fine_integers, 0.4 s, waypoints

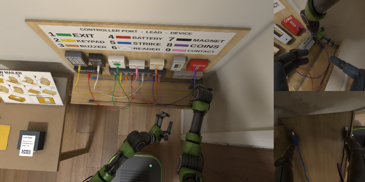R 676 -340 35, -1 0 -100, -100 0 1, 126, tips 0 -75 146, 12 74 146, -12 74 147. L 499 -188 173, 75 -63 -21, -57 -45 -69, 48, tips 0 33 130, 12 -32 131, -12 -32 131. Base. Camera 394 -37 1268, 22 3 -98, 5 -100 -2
67572,-33964,3529,22205,-22135,-46,12610,0,-7529,14579,1151,7384,14645,-1151,7415,14693,49873,-18823,17339,-17733,16181,-19377,4836,0,3339,12958,1151,-3211,13053,-1152,-3202,13054,0,0,0

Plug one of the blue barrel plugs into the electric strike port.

68333,-33871,1885,22306,-22151,14,12610,0,-7526,14582,1152,7418,14716,-1152,7410,14697,49867,-18822,17374,-17734,16190,-19370,4858,0,3294,12951,1152,-3249,13059,-1151,-3210,13046,56,23,0
